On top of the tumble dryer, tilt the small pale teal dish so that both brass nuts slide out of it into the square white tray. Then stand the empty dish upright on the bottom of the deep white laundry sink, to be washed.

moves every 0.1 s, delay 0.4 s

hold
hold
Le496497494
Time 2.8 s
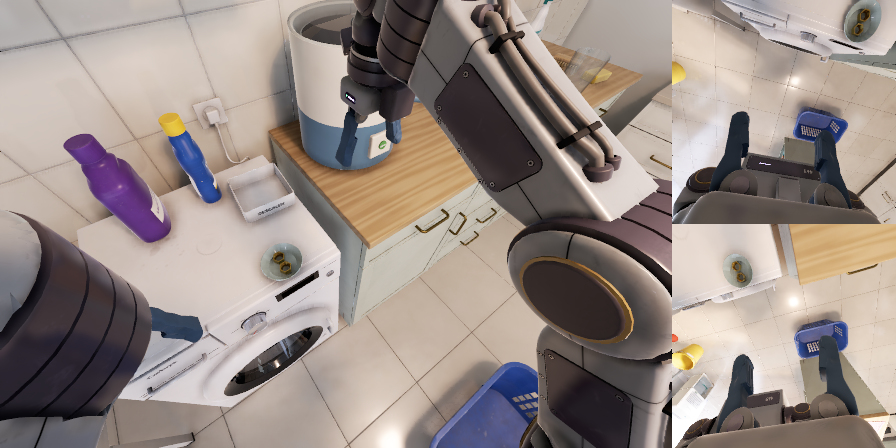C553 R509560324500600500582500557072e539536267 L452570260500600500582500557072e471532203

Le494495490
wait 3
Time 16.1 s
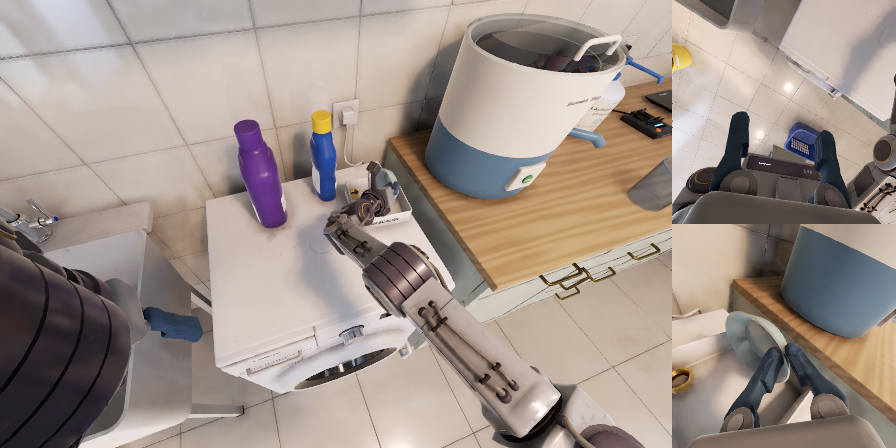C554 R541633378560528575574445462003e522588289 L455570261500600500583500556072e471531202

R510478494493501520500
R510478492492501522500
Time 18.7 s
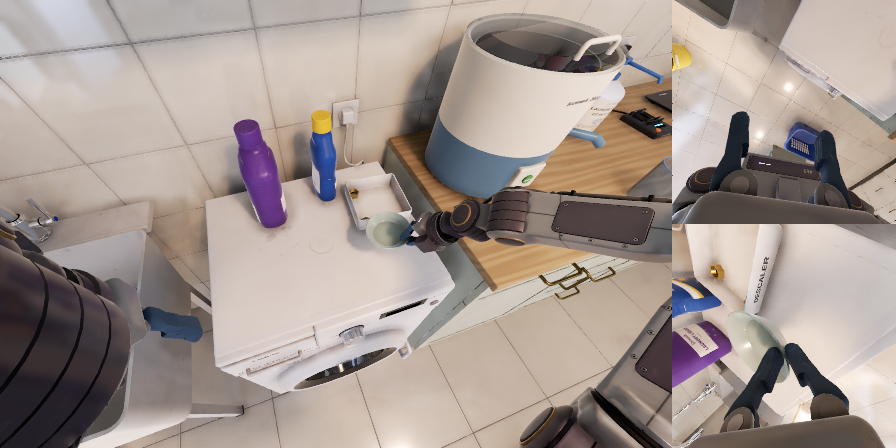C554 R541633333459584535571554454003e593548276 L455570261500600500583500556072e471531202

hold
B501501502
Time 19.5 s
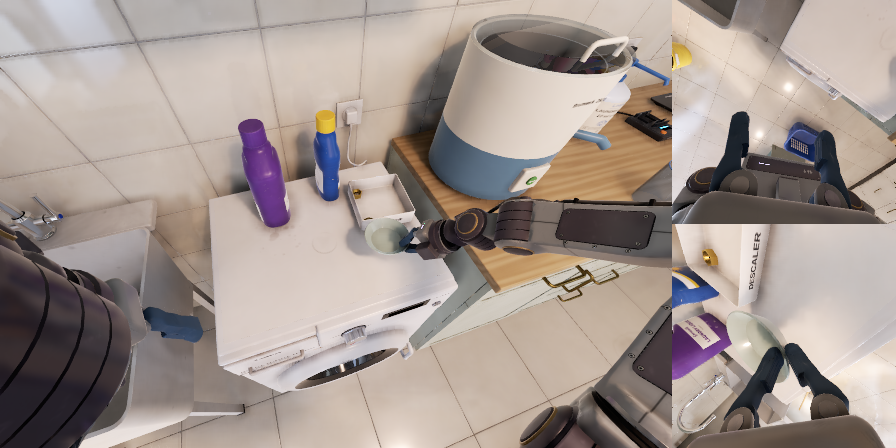C553 R539633334453582533567557453003e592546279 L454569264500600500583500556072e470530205

B538535562
B542538568
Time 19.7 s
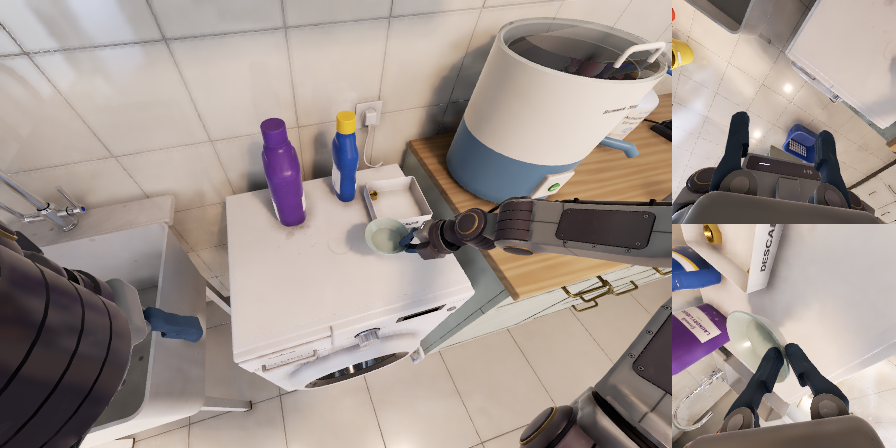C554 R536636334452582532568557455003e592549279 L452572261500600500581500559072e472533202

B545541573
B547544577
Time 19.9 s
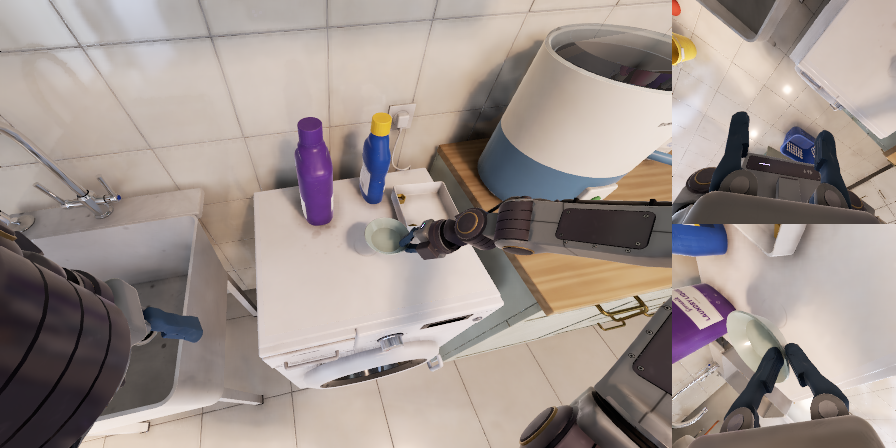C554 R535634332453582532568557454003e592547277 L451570260500600500581500558072e471531202

B548546579
B548547580
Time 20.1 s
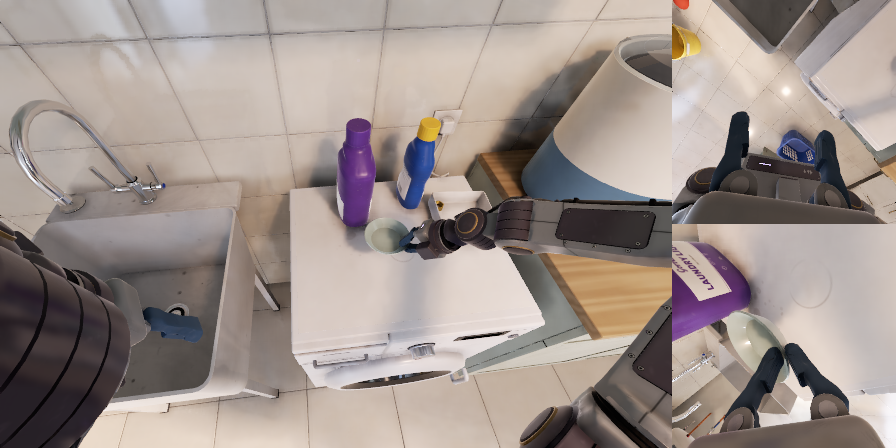C553 R536637331452582531569557455003e595550275 L453573257500600500581500559072e474534199

B547548581
B546547580
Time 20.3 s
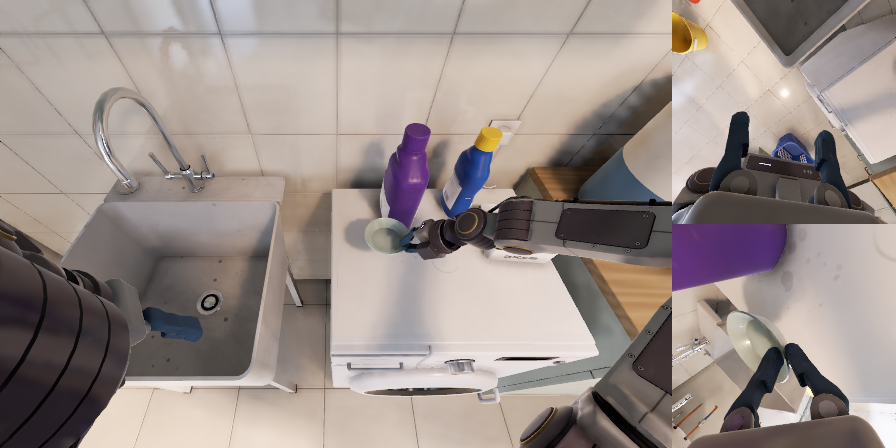C554 R534632332452582531569557455003e594546276 L451569259500600500581500559072e472529200

B546545577
B545542573
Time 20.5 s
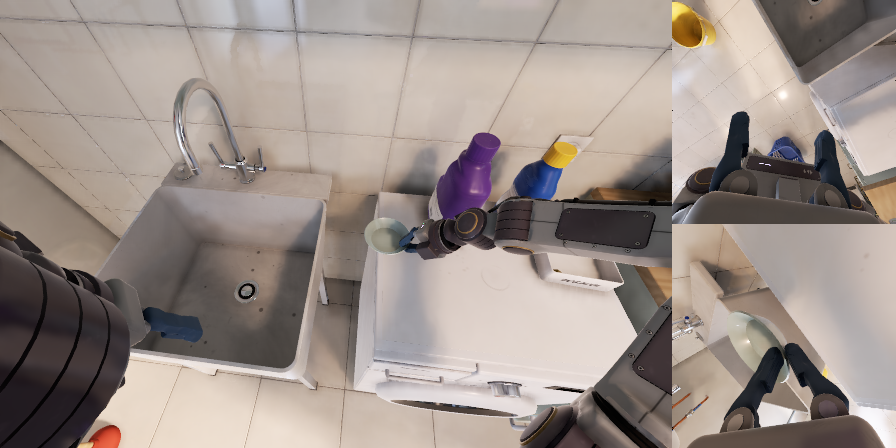C554 R531636335452582531568557455003e591550279 L448573262500600500581500559072e469533204

B542539568
B538535562
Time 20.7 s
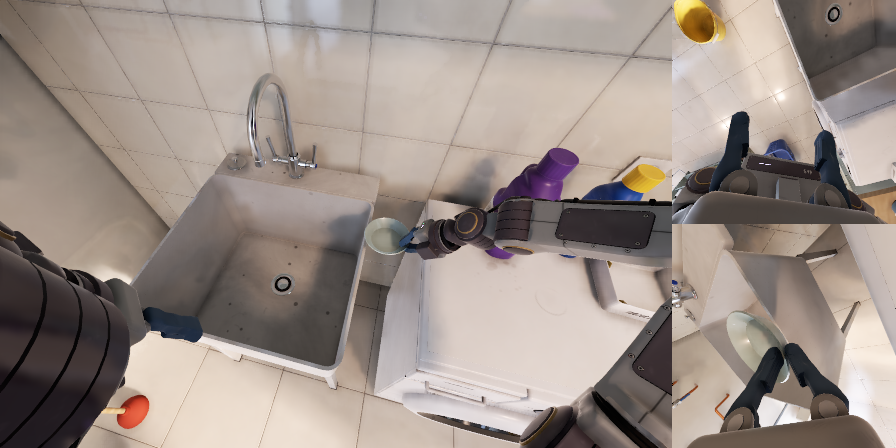C555 R532639332452582531569557456003e592552276 L449575258500600500580500560072e472535200

B534531555
B530526548
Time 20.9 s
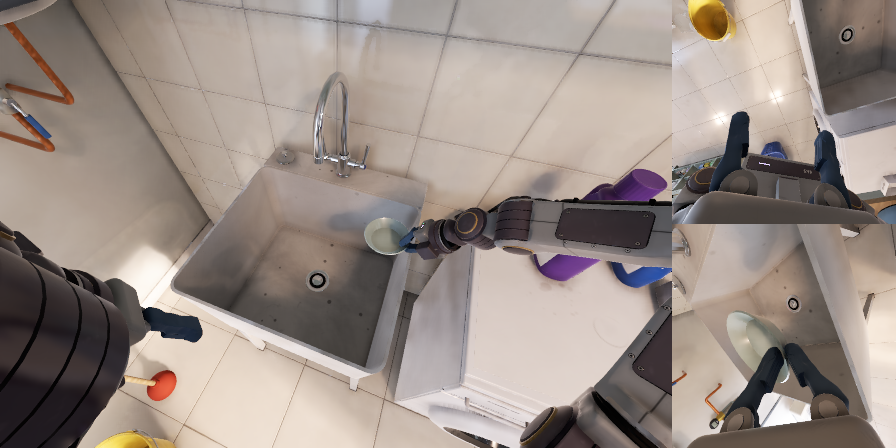C554 R535635334452582532568557455003e594548277 L451571261500600500581500559072e473532203

B525521539
B519516530
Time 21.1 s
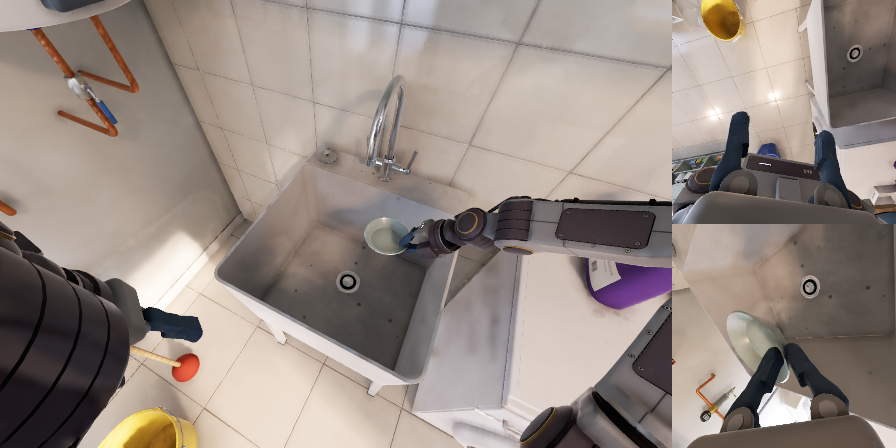C554 R533636333452582531569557455003e592549277 L450572260500600500581500559072e471532201

B513511520
B506505510
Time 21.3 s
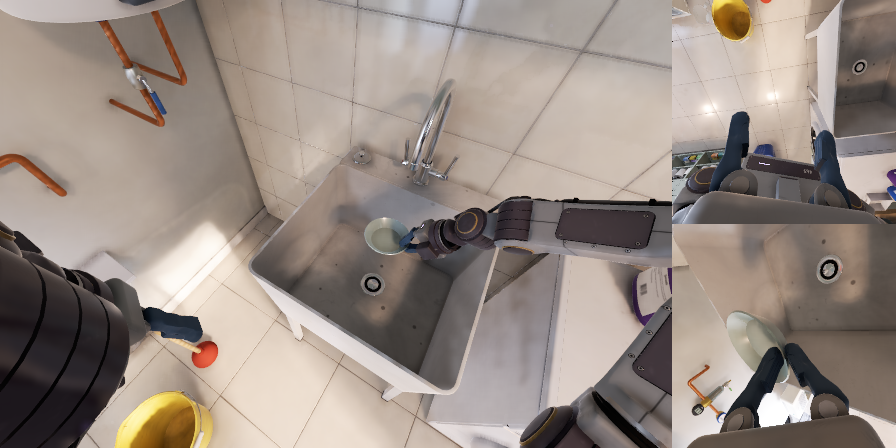C554 R537636333452582532568557454003e594549278 L453572261500600500581500558072e473533202

hold
hold
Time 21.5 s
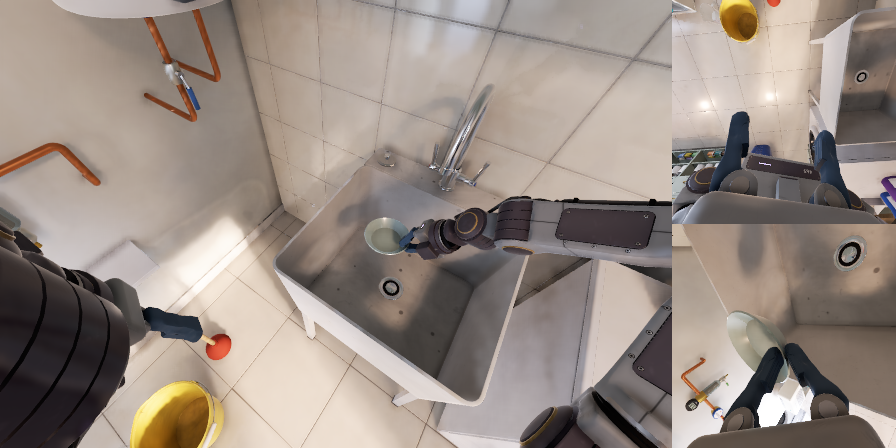C554 R540638334453582532568557454003e596551279 L456574263500600500582500558072e474534204

hold
hold
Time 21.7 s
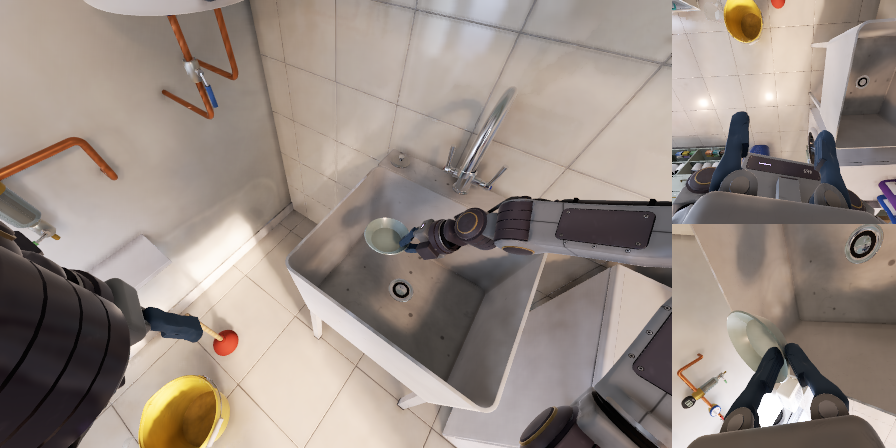C554 R541634335453582533567557452003e594547279 L455570264500600500583500556072e472530205

hold
hold
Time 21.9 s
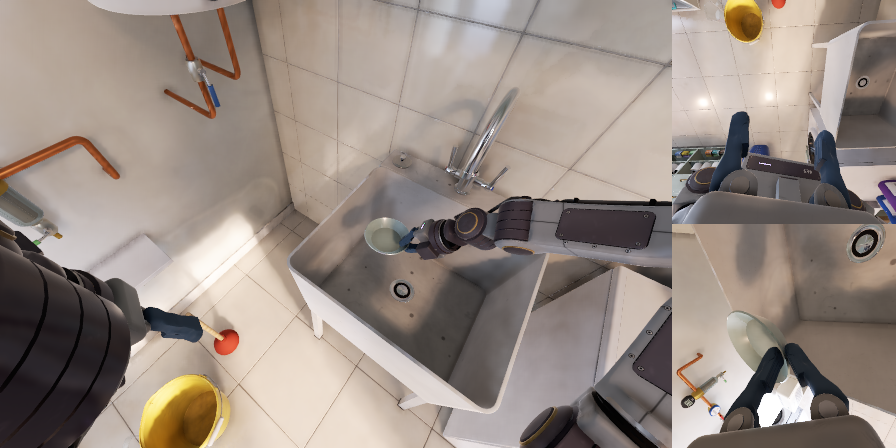C554 R542634334454582533567557452003e594547279 L456570265500600500583500556072e472530205

R500508501500501500500e494501505
R500519502500502500500e489504512
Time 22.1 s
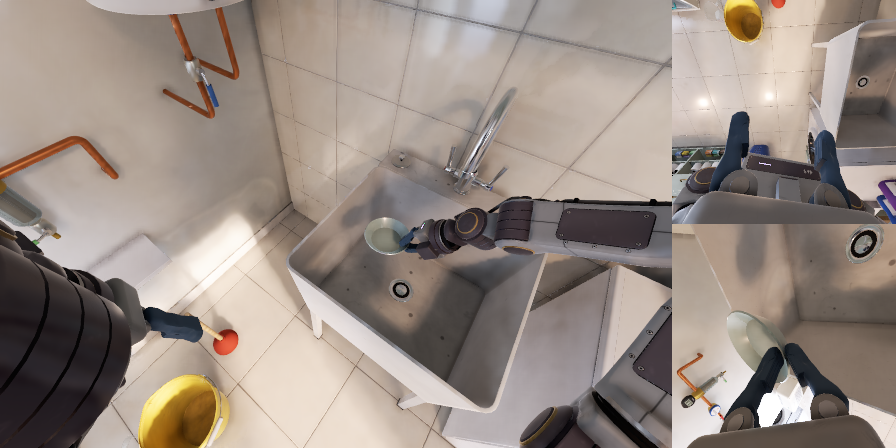C554 R542634334453582533567557452003e594547279 L456570265500600500583500556072e472530205

R500535503500504500500
R499548504501505501500
R499558504501506501500
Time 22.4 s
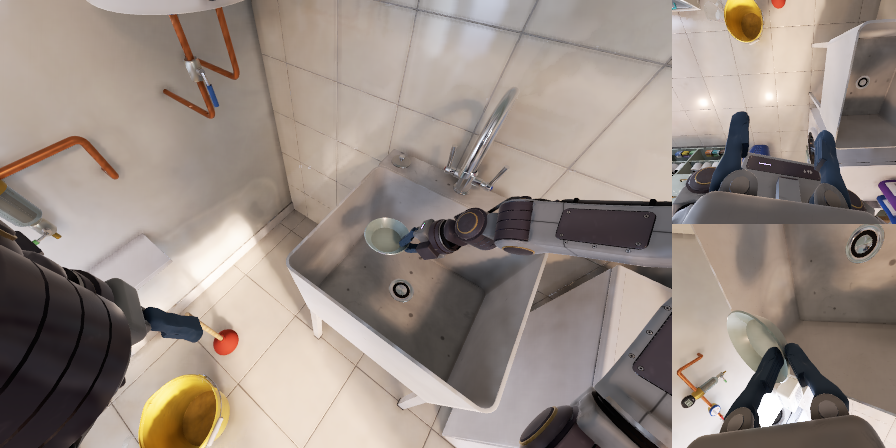C554 R542634334453582533567557452003e594547279 L456570265500600500583500556072e472530205

R500562504501507501500
R501564504501507500500
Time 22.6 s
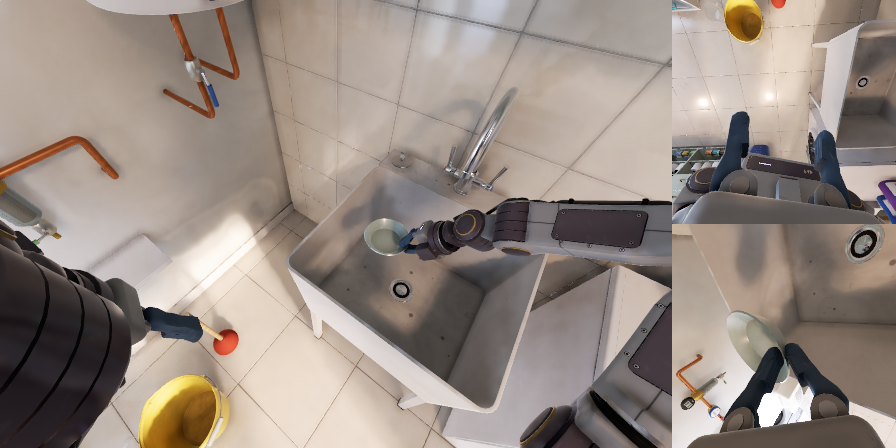C554 R542636335454582534566557452003e592547281 L456570265500600500583500556072e472530205

R501564504501507500500
R501564504500507500500
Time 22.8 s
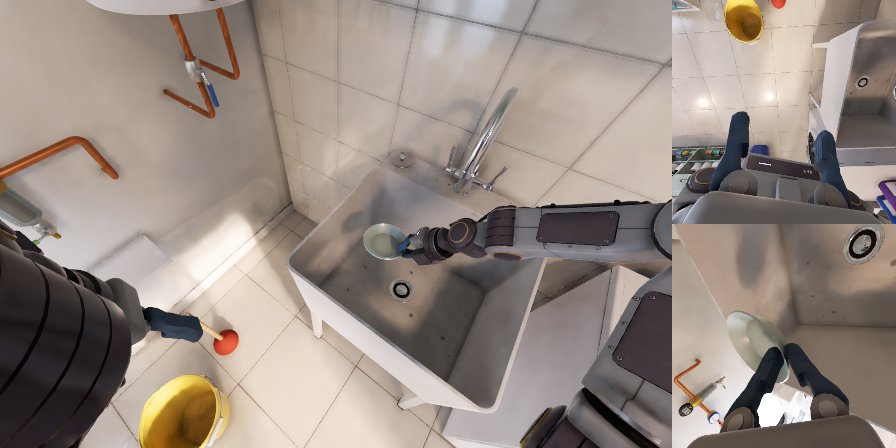C554 R541644335455582535565557450003e591551286 L456570265500600500583500556072e472530205

R500563505500507501500
R500562504500507501500
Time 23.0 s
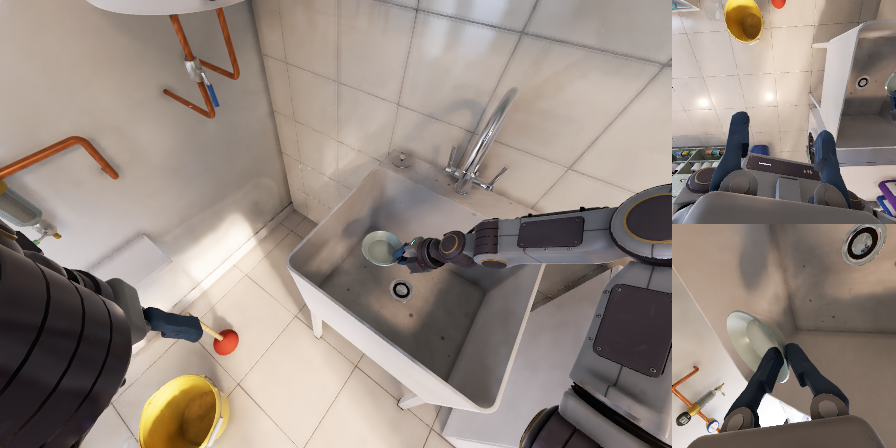C554 R541654336456582537563558448003e590559292 L456570265499600500583500556072e472530205

R500562504501507501500
R500561504501506500500
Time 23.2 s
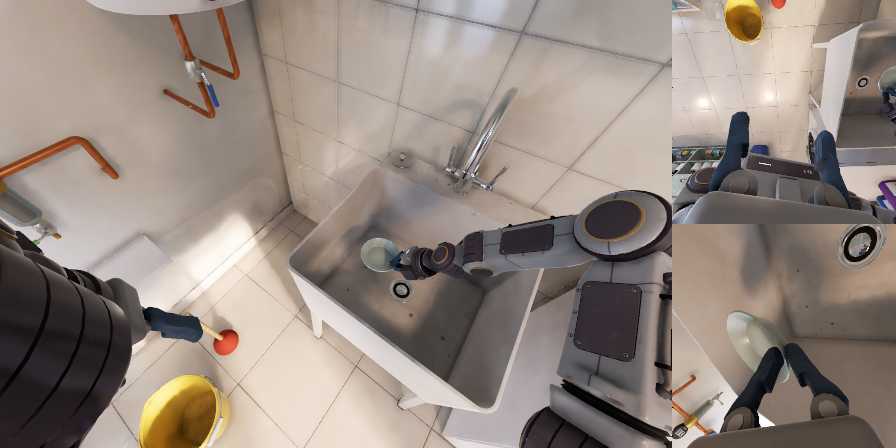C554 R541665337457582539561558446003e588567297 L456570265499600500583500556072e472530205

R500560503501506500500
R500559503501506501500
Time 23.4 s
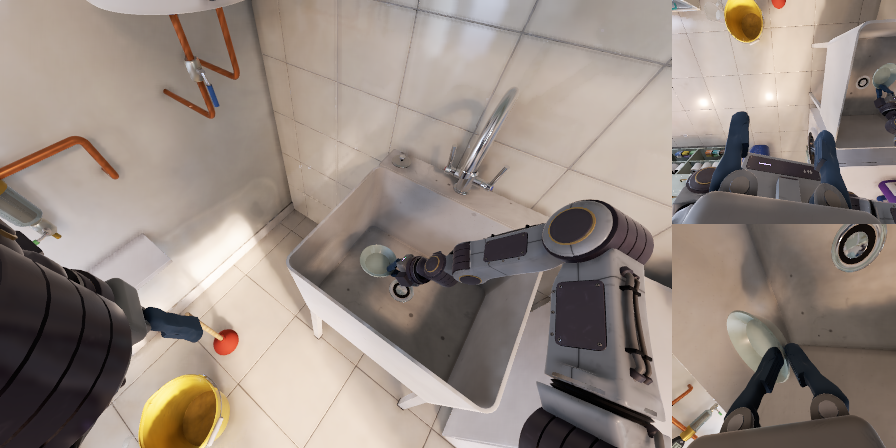C554 R541676338459582540558558443003e585576301 L456570265499600500583500556072e472530205

R499557503501506501500
R500555503500505501500
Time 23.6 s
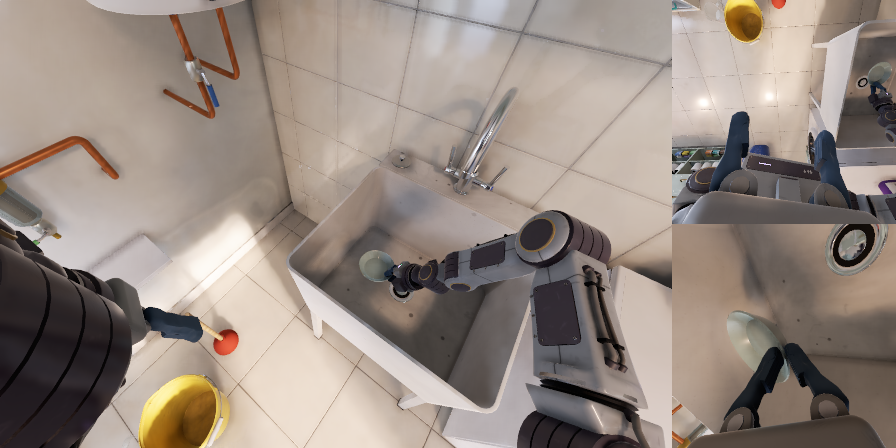C554 R541687339460581542556558441003e582585303 L456570265499600500583500556072e472530205

R500552502500504500500
R500546501
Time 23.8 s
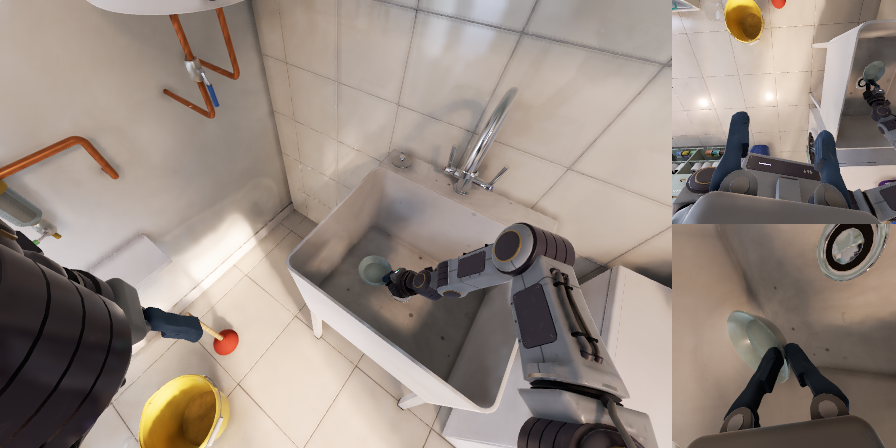C554 R541697340462581544554558439003e577595304 L456570265499600500583500556072e472530205

R500539500
R500530500501501500500
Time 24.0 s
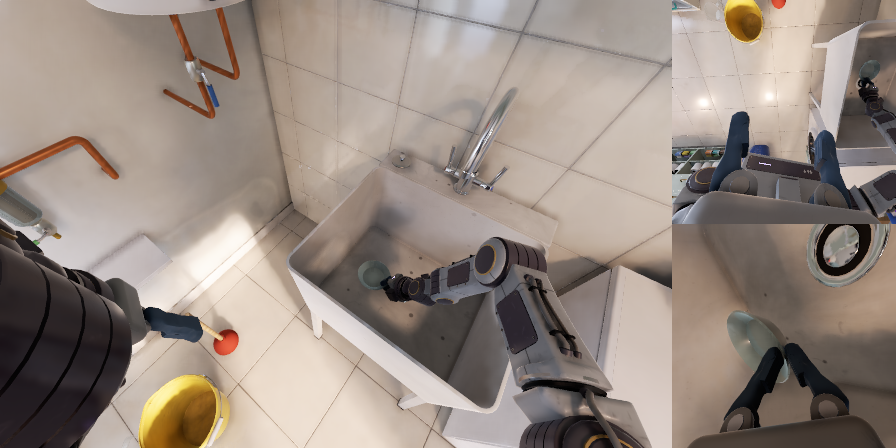C554 R541707340463581546551559437003e573604304 L456570265499600500583500556072e472530205

R500522500
R500514500
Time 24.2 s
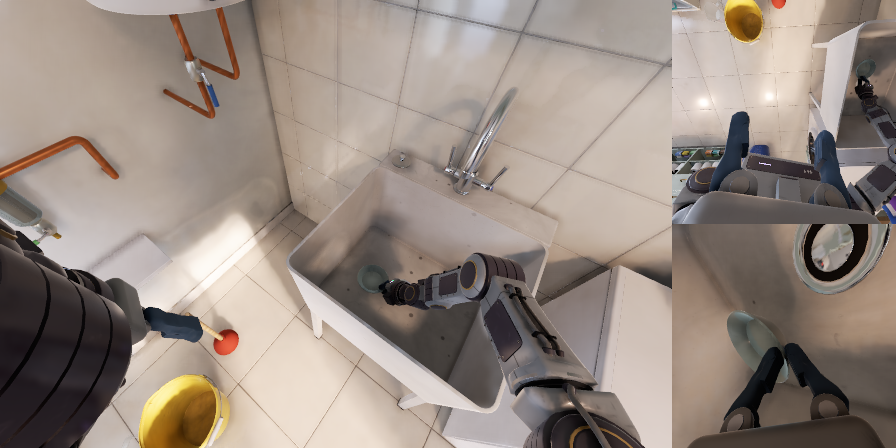C554 R541717341464581546550558436003e570614301 L456570265499600500583500556072e472530205

R500508500
hold
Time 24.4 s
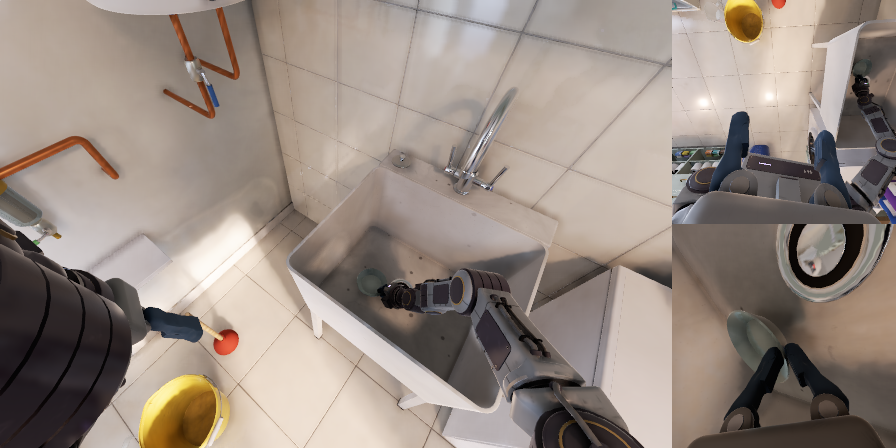C554 R541724341465581546549558435003e567621298 L456570265499600500583500556072e472530205

hold
R500501500
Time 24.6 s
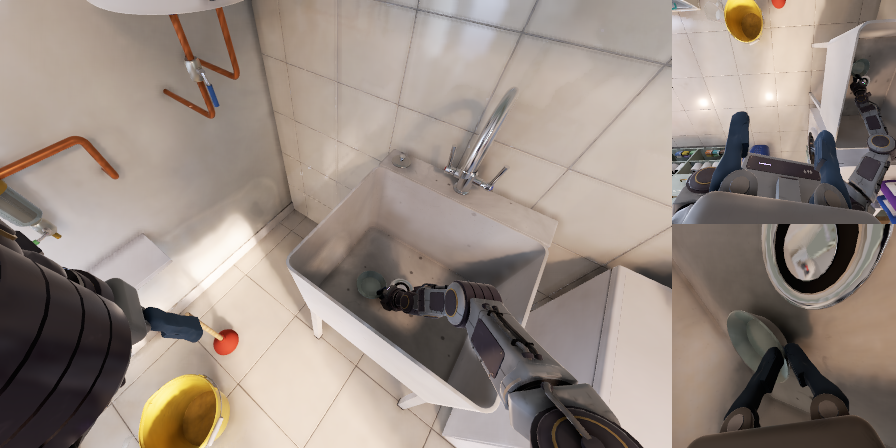C554 R541728341465581547549559435003e566627295 L456570265500600500583500556072e472530205

hold
hold
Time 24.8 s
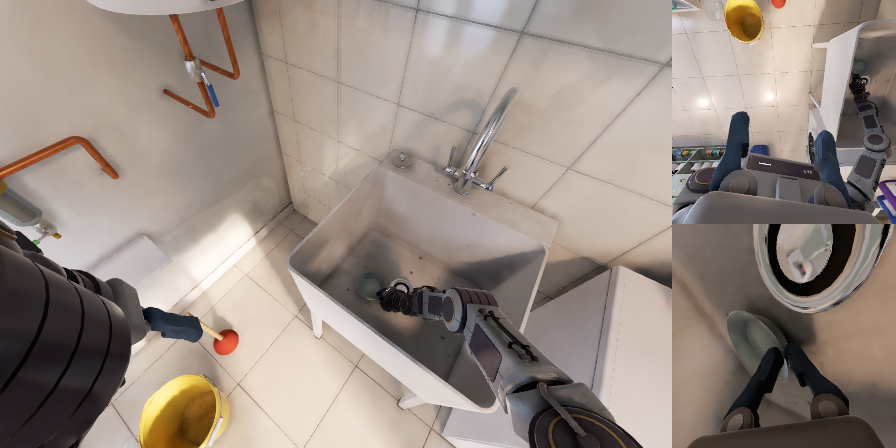C554 R541730341465581547549559436003e566629293 L456570265500600500583500556072e472530205

hold
R500500500
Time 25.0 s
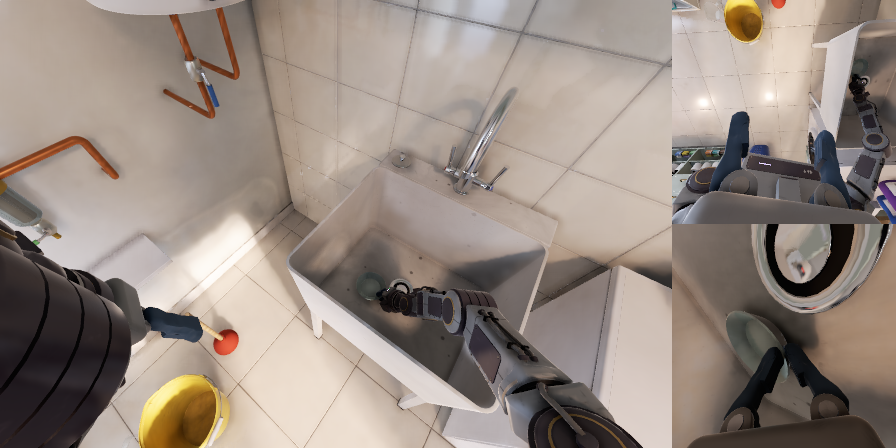C554 R541730341465581547549559436003e566629293 L456570265500600500583500556072e472530205

hold
hold
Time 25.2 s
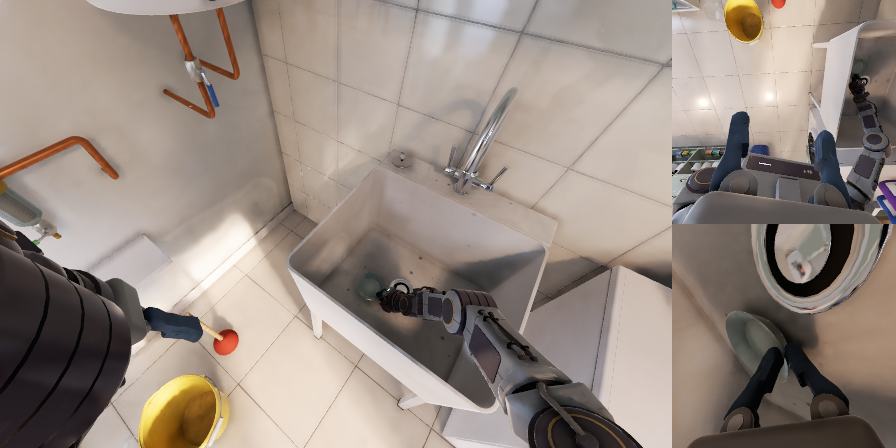C554 R541730341465581548549559436003e566630293 L456570265500600500583500556072e472530205

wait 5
R500500500500500500511
hold
hold
hold
R500499499
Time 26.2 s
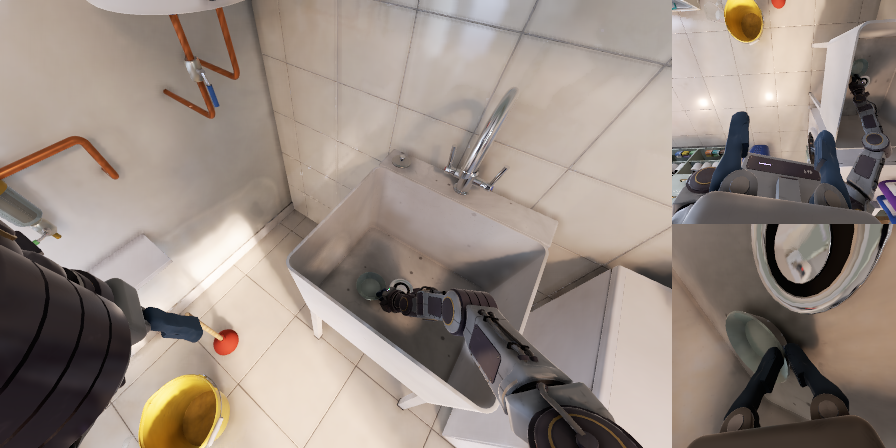C554 R541730341465581547549559436003e566629293 L456570265500600500583500556072e472530205

R502496498
R504490496
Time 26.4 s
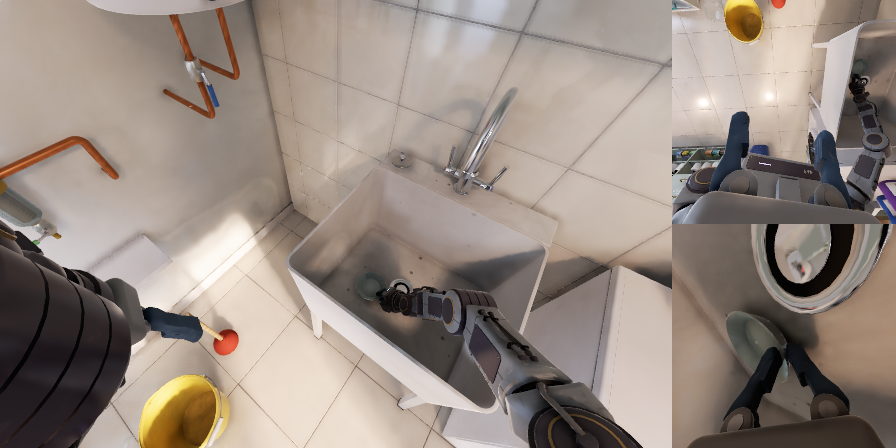C554 R541730341465581547549559436009e566629293 L456570265500600500583500556072e472530205

R508479492
R509468488499500500510
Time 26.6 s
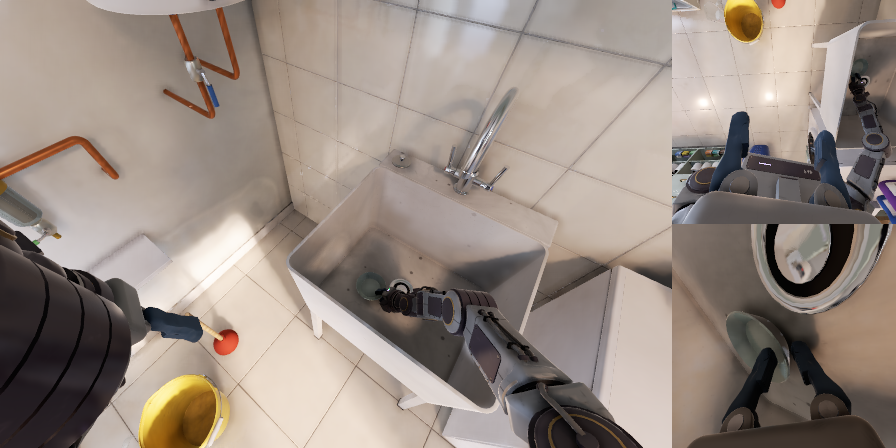C554 R541730341465581547549559436017e566629293 L456570265500600500583500556072e472530205

R509456489
R507448492499500500520
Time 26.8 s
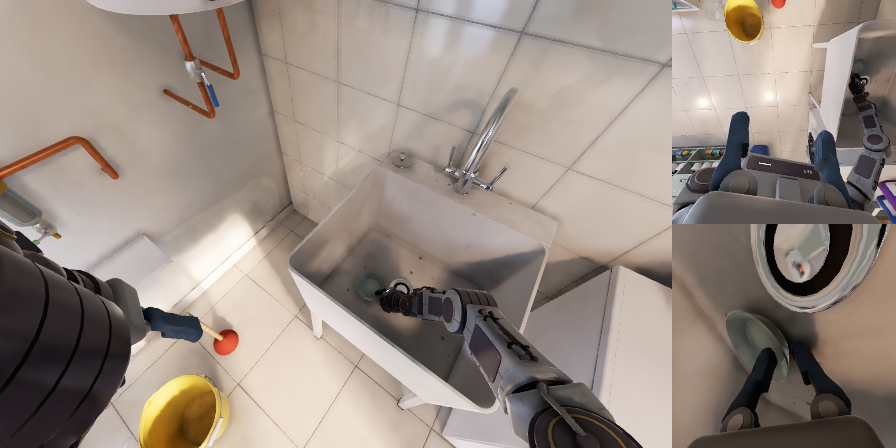C554 R541730340465581547549559436017e566629293 L456570265500600500583500556072e472530205

R504443495
R502440497500500501519
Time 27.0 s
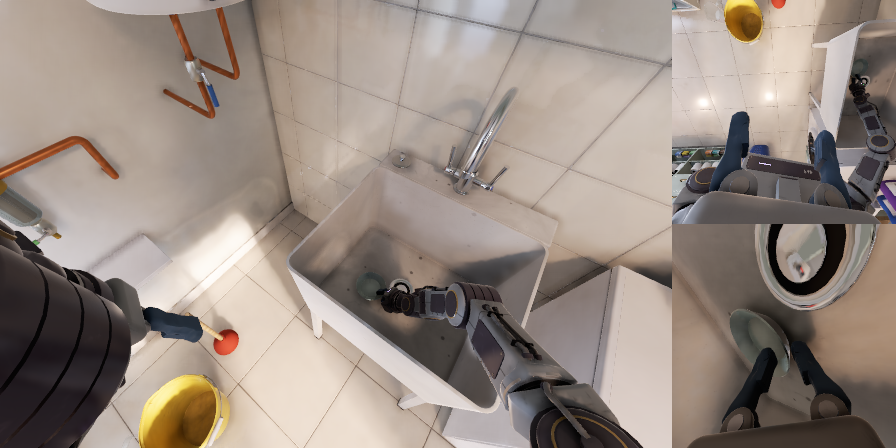C554 R542727339465581548549559436017e567625296 L456570265500600500583500556072e472530205

R501438498
R500437499500500500513
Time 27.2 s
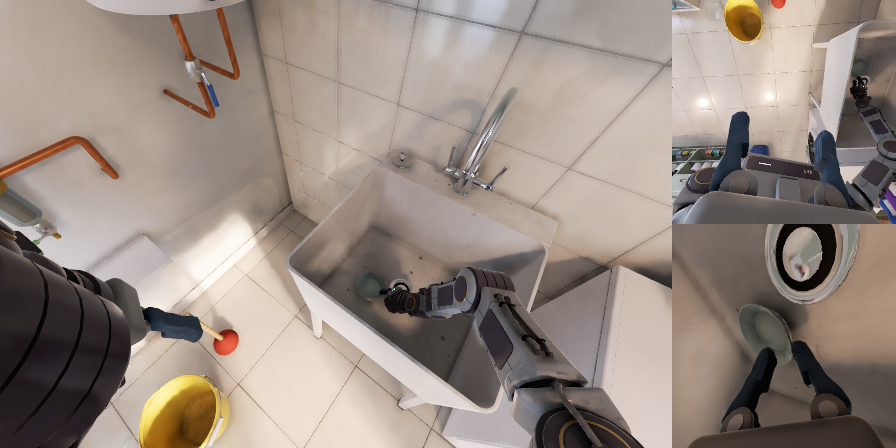C554 R544720337465581547549559435021e571617300 L456570265500600500583500556072e472530205

R499436500
R499436500500499500517
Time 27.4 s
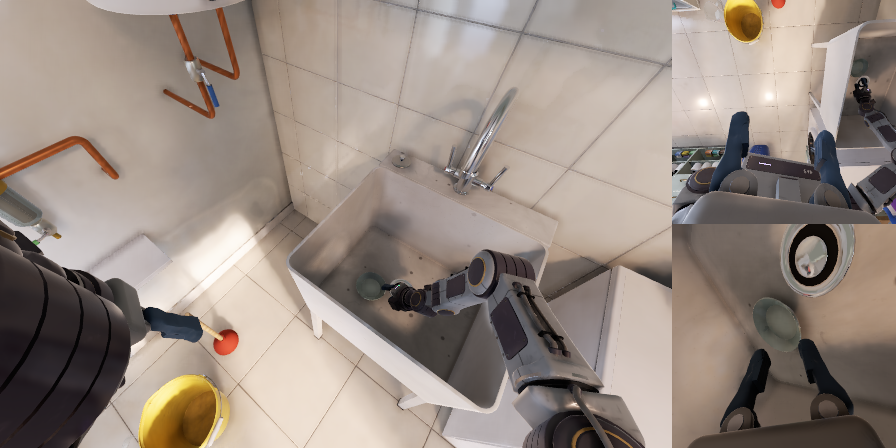C554 R545711336465581547549558435037e575607303 L456570265500600500583500556072e472530205

R499437500
R500441500499500500510
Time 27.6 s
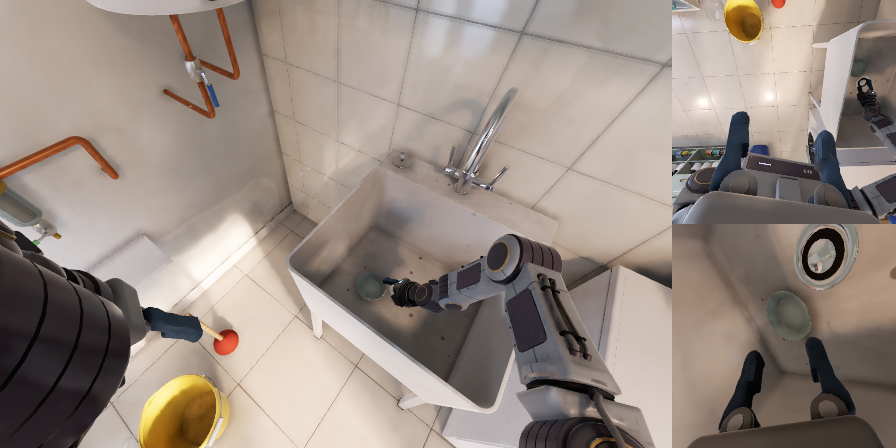C554 R545700336465581547549559435047e580597304 L456570265500600500583500556072e472530205

R500452500
R500465500
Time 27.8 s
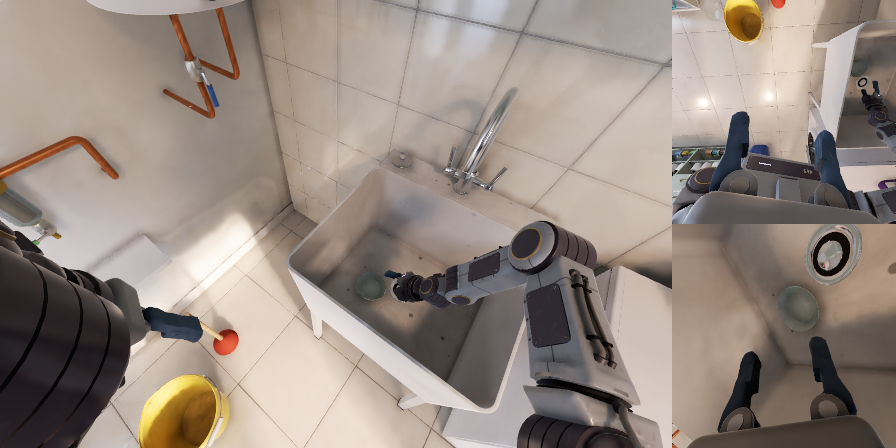C554 R545689336465581548549559435057e585587302 L456570265500600500583500556072e472530205

R500480500500500500500
hold
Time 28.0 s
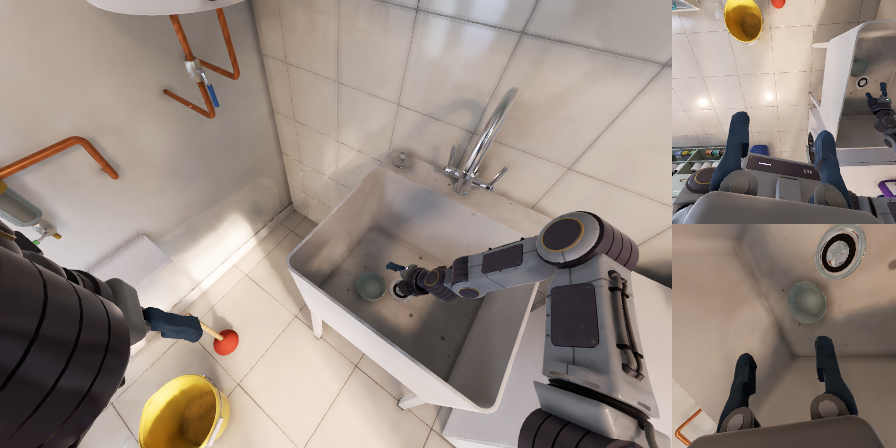C554 R545678336465581547549559436068e590579299 L456570265500600500583500556072e472530205

hold
R500499501
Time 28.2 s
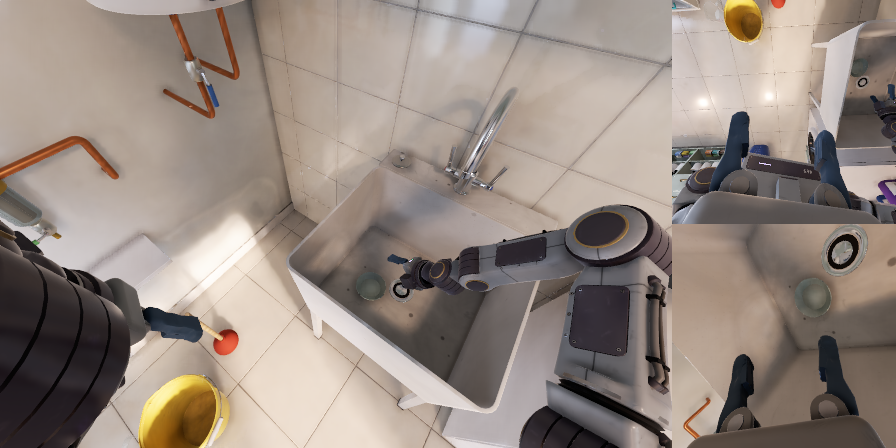C554 R545669336465581547549559435072e593572296 L456570265500600500583500556072e472530205

hold
hold
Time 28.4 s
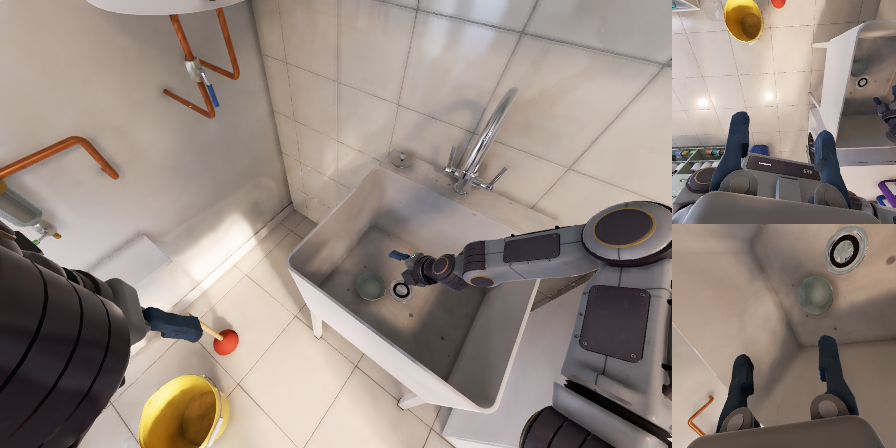C554 R545665336465581547549559435072e594569294 L456570265500600500583500556072e472530205

hold
hold
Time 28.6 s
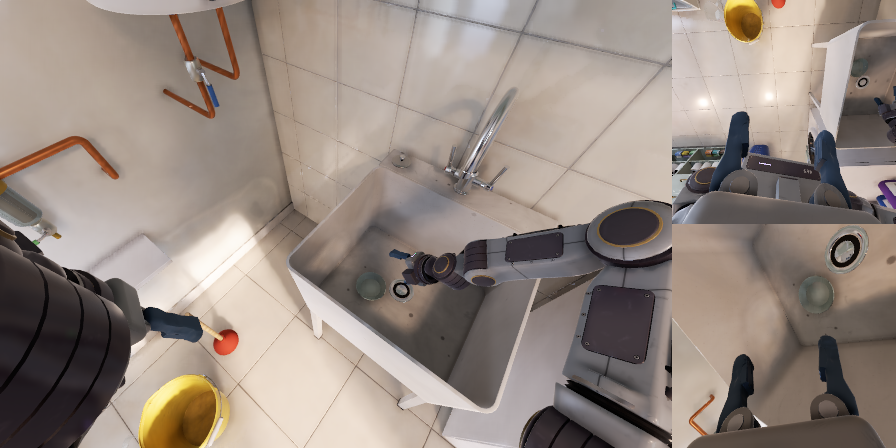C554 R545664336465581547549559435072e594568294 L456570265500600500583500556072e472530205

hold
hold
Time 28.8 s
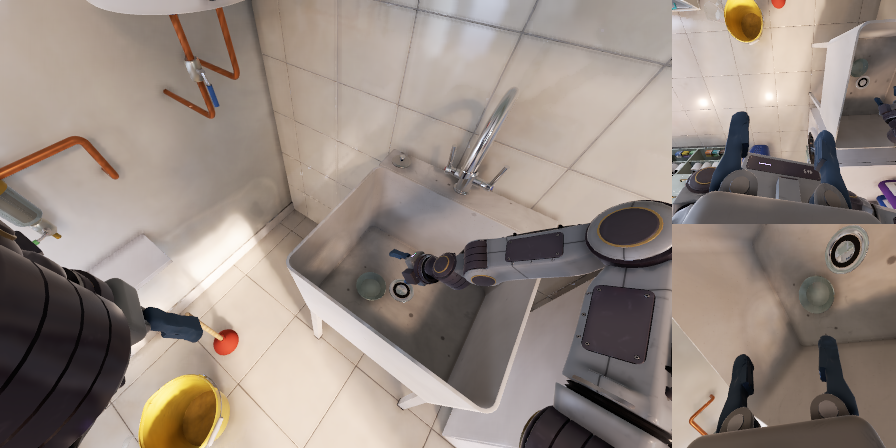C554 R545664336465581547549559435072e594568294 L456570265500600500583500556072e472530205

hold
hold
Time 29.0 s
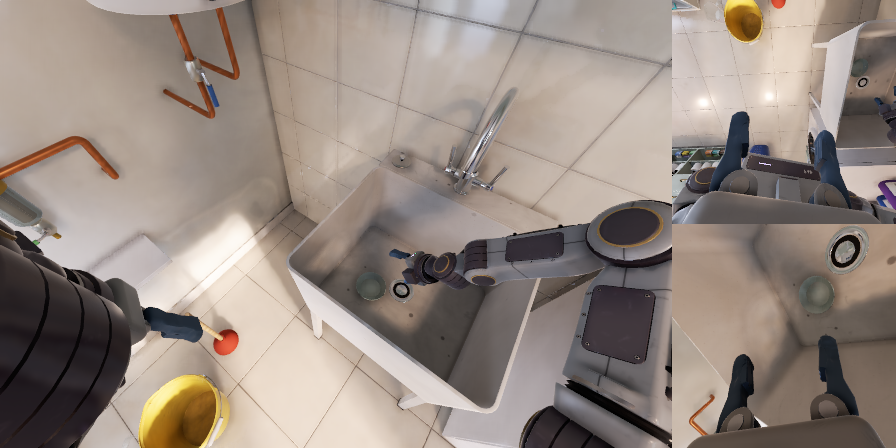C554 R545664336465581547549559435072e594568294 L456570265500600500583500556072e472530205

hold
hold
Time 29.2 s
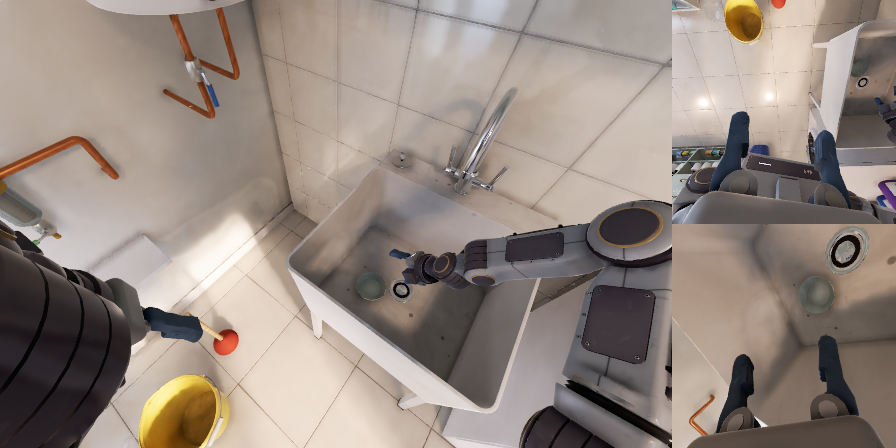C554 R545664336465581547549559435072e594568294 L456570265500600500583500556072e472530205

done
